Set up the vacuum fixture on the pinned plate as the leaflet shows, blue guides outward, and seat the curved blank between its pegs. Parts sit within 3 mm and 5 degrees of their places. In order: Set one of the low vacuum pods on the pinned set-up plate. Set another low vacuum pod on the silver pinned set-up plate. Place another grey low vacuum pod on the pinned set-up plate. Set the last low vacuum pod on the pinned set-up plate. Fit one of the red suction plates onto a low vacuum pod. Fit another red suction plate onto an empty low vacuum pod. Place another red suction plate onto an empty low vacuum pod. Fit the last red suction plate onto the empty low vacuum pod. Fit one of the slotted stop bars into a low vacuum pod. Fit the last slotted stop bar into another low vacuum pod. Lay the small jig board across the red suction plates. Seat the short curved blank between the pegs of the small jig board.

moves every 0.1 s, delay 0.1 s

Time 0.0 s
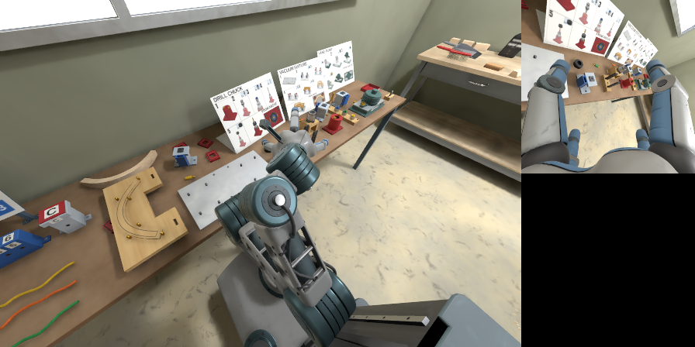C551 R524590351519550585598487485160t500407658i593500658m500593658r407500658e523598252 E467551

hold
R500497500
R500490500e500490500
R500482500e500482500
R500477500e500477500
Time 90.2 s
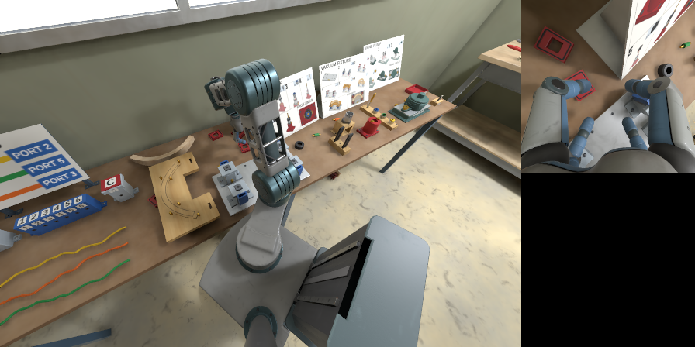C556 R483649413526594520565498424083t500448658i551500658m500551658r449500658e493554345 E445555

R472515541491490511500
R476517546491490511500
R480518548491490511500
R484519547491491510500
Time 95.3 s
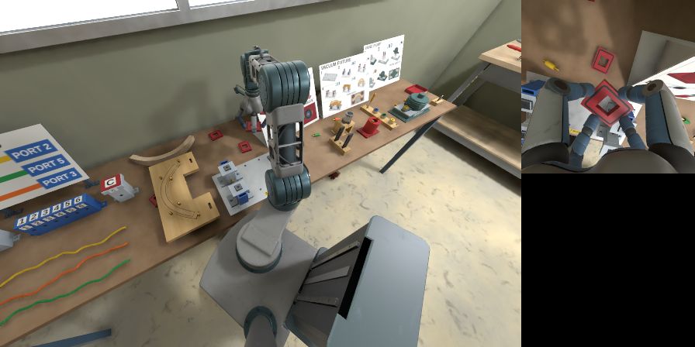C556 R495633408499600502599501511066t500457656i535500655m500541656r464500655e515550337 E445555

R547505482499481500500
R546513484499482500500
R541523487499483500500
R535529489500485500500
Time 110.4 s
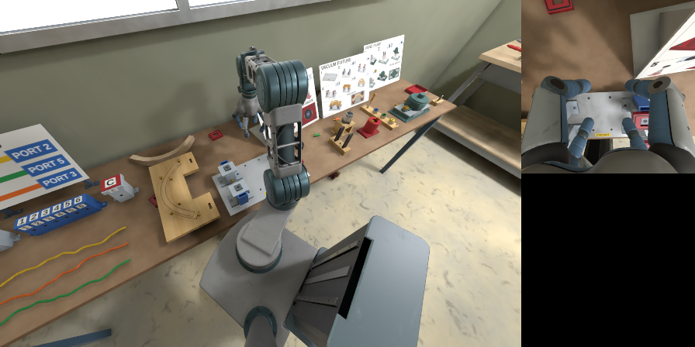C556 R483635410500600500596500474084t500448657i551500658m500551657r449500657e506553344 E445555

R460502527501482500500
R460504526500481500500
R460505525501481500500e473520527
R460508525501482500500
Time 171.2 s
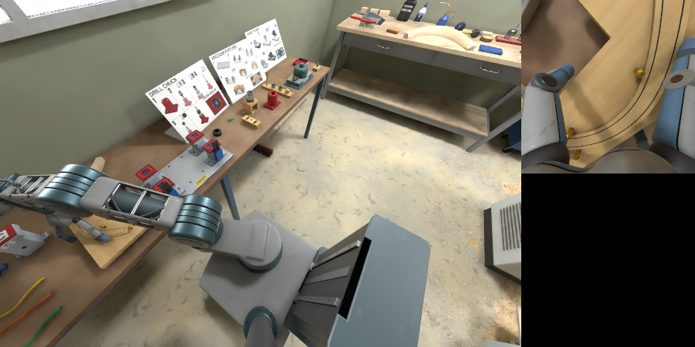C556 R329671309502600504441504419150t500415658i628500634m500585657r372500634e395586296 E445555

Ri496500504
Rt500511500m500488500
Rt500500501m500499501
Rt500507502i493500507m500490502r506500506
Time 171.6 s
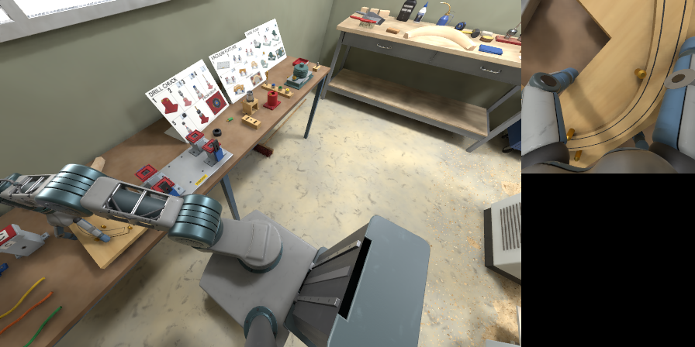C556 R329671310502600504441504419133t500423658i629500633m500575658r372500634e396586296 E445555

Rt500517502m500476502r507500506
Rt500523501m500467500
Rr506500506
Rt500525500m500466498r508500508
hold
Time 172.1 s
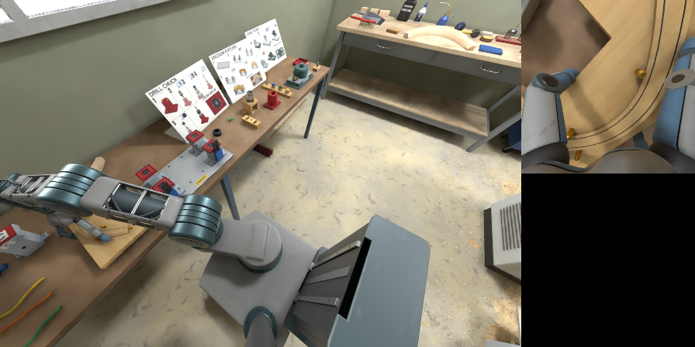C556 R329671310502600503441504419128t500425658i629500633m500572659r372500634e395586296 E445555

Rr506500506
Rr507500507
hold
R500500501
R500493501
R500485501
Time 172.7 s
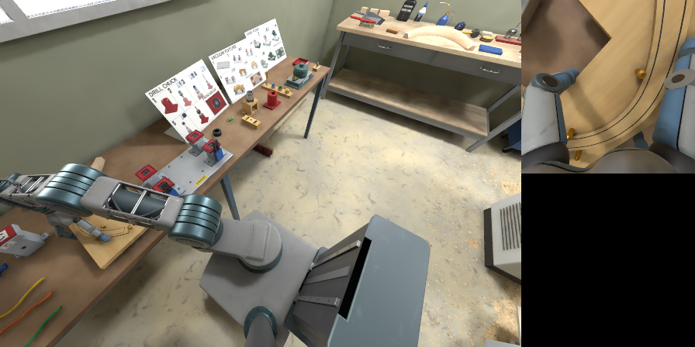C556 R329671309502600503441504419128t500425658i628500634m500572659r372500634e396585296 E445555

R500479500
R501481500i493500507r507500507
R501487500
hold
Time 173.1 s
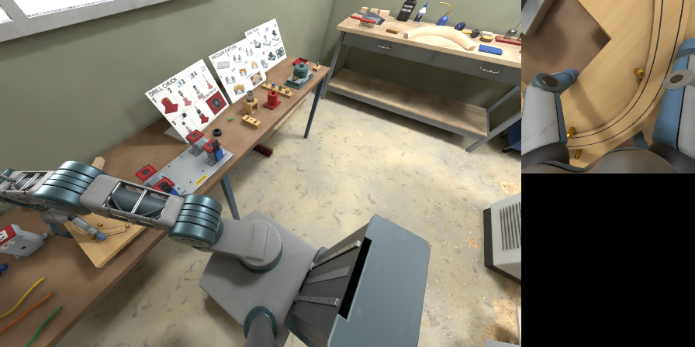C556 R330666310502600503441504419128t500425658i627500635m500572659r374500636e397583296 E445555

hold
hold
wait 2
R502497499501500499500
hold
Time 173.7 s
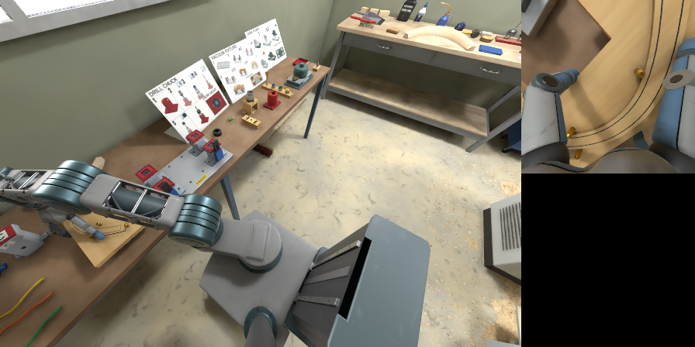C556 R330665310503600503441504419128t500425658i627500635m500572659r374500636e397583296 E445555

hold
hold
R507489506501501500500
R513480513501503500500
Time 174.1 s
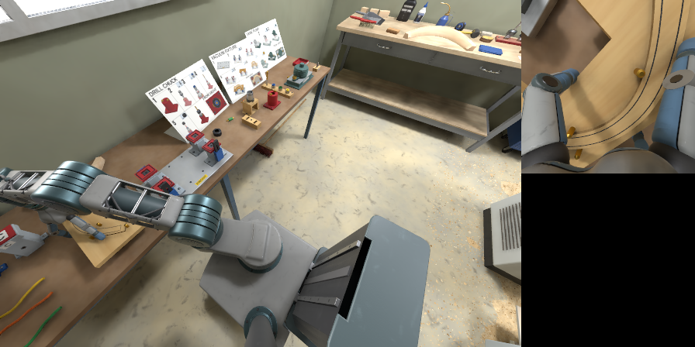C556 R331664310503600503441504420128t500425658i627500635m500572659r374500636e398581296 E445555

R520471521501509500500
R525468525501514499500
R527467526501517499500
R526468526501518499500
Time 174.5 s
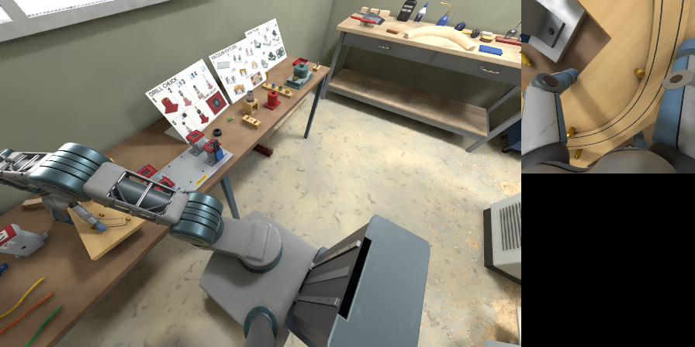C556 R340652320503600503427504432128t500425658i627500635m500572659r374500636e406570300 E445555

R526469527501519499500
R526470527501519499500
R527470526501518500500
R526470526501518501500
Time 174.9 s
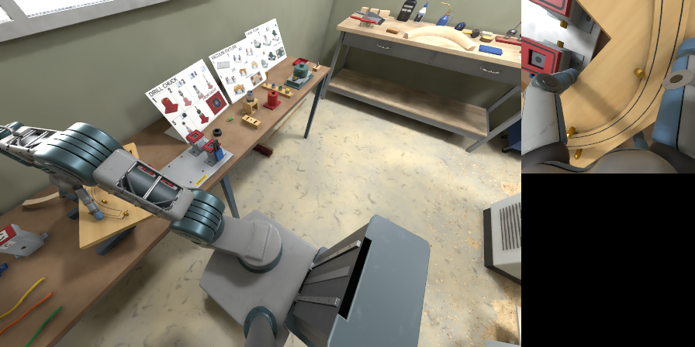C556 R351640331503600503411504455128t500425658i627500635m500572659r374500636e416562304 E445555

R526470527501518501500
R526471527501518502500
R527473526502518503500
R528475527502518504500
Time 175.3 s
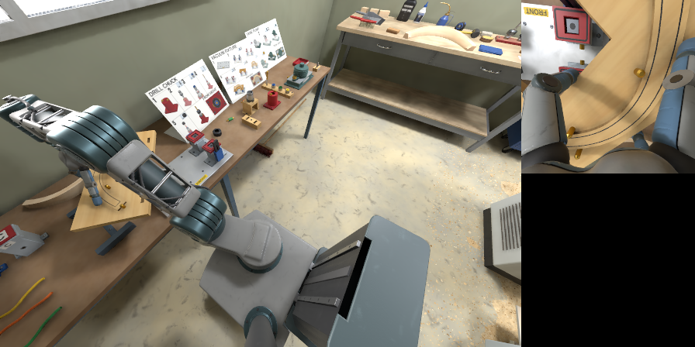C556 R362629343499600504402500481128t500425658i627500635m500572659r374500636e426556307 E445555

R528477528502517505500e524488500
R528479528502517505500
R529482528502517503500
R531485530501518502500
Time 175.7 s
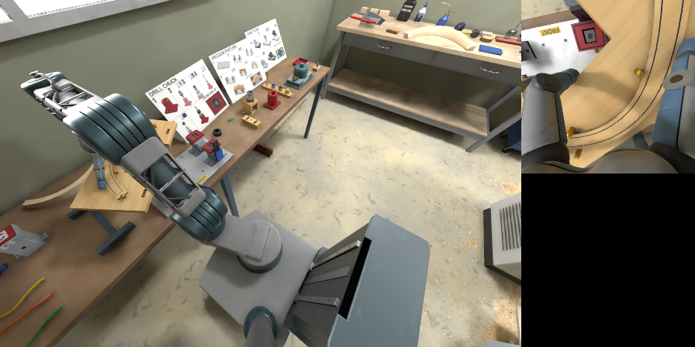C556 R374621355493599508401492507128t500425658i627500635m500572659r374500636e437551308 E445555

R532489532500518501500
R532492532499518500500
R530497530497517497500
R528502527495516494500
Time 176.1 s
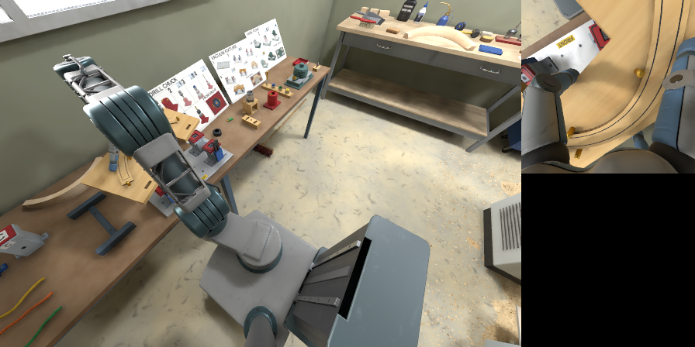C556 R387619368494600508406492534128t500425658i627500635m500572659r374500636e442550312 E445555

R526508526494516493500
R525513525494515493500
R522523521495513493500
R518531516496511495500
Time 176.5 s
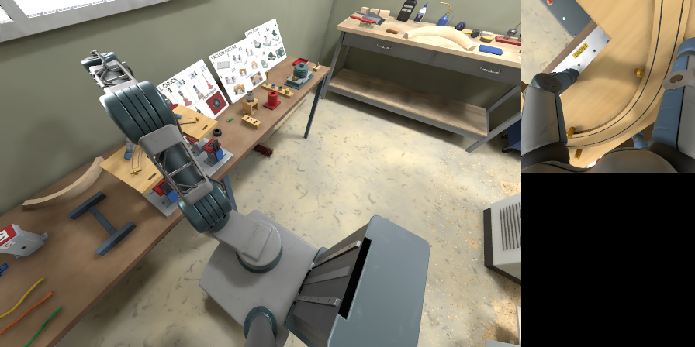C556 R398626379504600499416504554128t500425658i627500635m500572659r374500636e439554323 E445555

R510530508498507497500
R504522503
R500510499
R500501499
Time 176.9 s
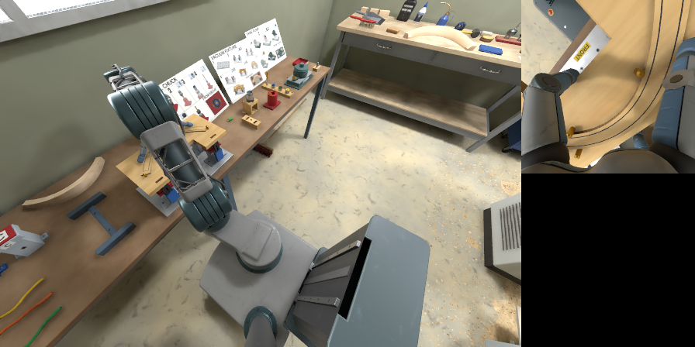C556 R400637381506600497419507559128t500425658i627500635m500572659r374500636e438556326 E445555

hold
hold
R501500498498500500500
R501503497497500500500
R502504498
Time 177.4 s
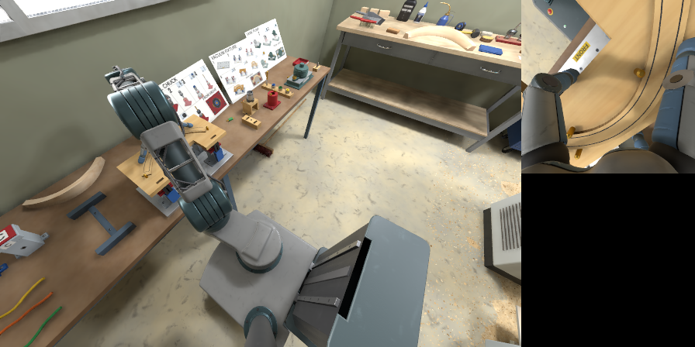C556 R401637381506600496419507559128t500425658i627500635m500572659r374500636e439556327 E445555

R501504500
R500504500
R500504500
hold
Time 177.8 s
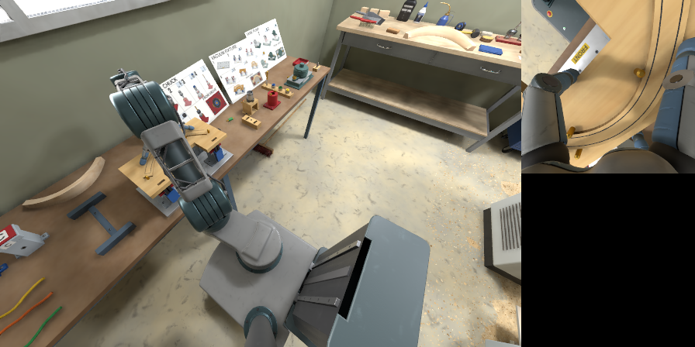C556 R401640381506600495419507559128t500425658i627500635m500572659r374500636e438557328 E445555

R501498499
hold
hold
R500503500
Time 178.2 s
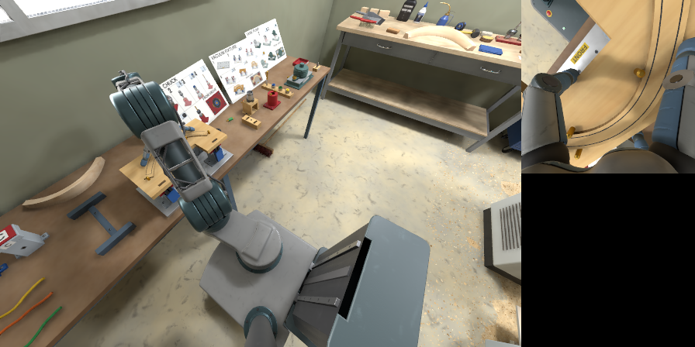C556 R401641381506600495419507559128t500425658i627500635m500572659r374500636e438557328 E445555

R500510500
R500515500500500499500
R500515500
R500511500
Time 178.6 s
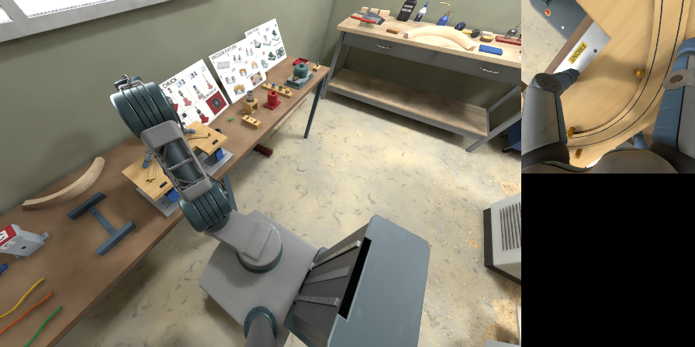C556 R401647381506600496419507559128t500425658i627500635m500572659r374500636e437558329 E445555

R500506499
R501502499
hold
hold
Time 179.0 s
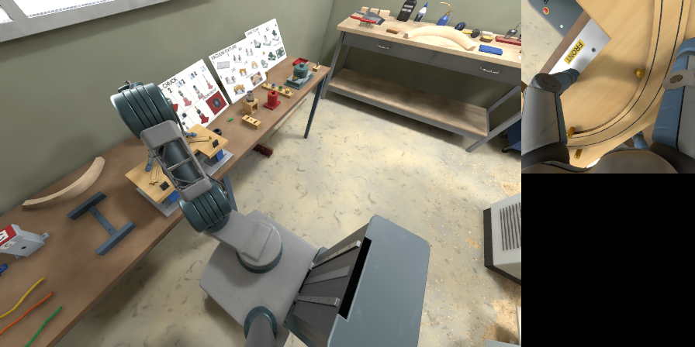C556 R400650381506600496419507559128t500425658i627500635m500572659r374500636e436558329 E445555

R501500500500500500500t500513501i496500503m500483500r504500503
R501499500t500501500i500500499m500501500r500500501
Rt500498500m500502500
Rt500496500m500504500
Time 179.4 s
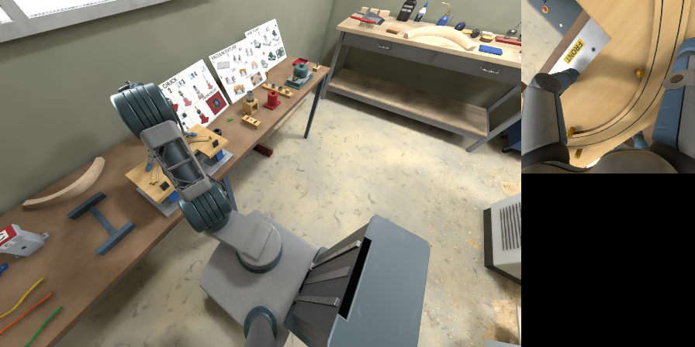C556 R401650381506600496419507559131t500424658i628500634m500573659r373500636e436558329 E445555

Rt500493500i498500502m500508500
R500500499t500492500i497500503m500510499r502500501
Rt500495500i496500504m500508499
Ri495500505m500504499r503500503
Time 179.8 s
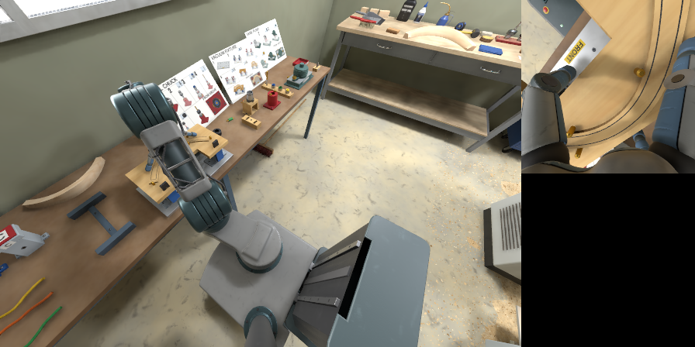C556 R400650381506600496419507559147t500416658i627500635m500582658r374500636e436558329 E445555

Ri495500505
R500501500i495500505r505500505
R500501500i495500505r504500504
Ri495500505
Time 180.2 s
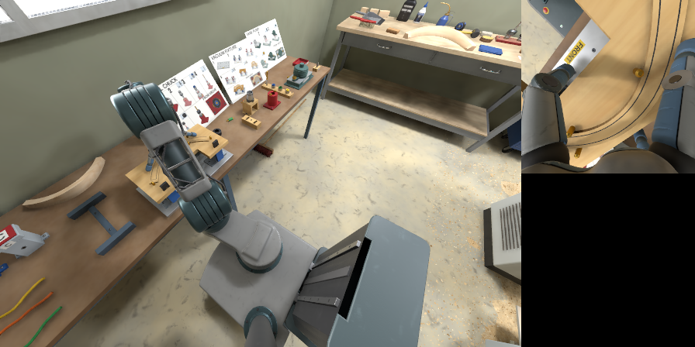C556 R400650381506600496419507559150t500415658i625500637m500584658r374500636e436558329 E445555

hold
Rr503500503
R500497500i495500504
R499488500
R499478501i497500503
R499472501i499500500
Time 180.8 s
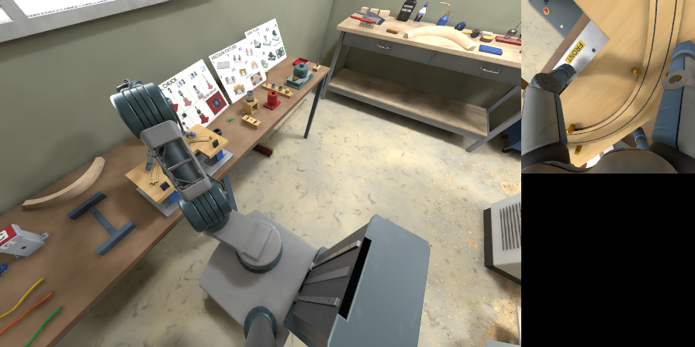C556 R400646381506600496419507559150t500415658i621500641m500584658r377500639e437557328 E445555

R499467501i503500498r499500499
R499463501
R500465500i502500498
R500473499
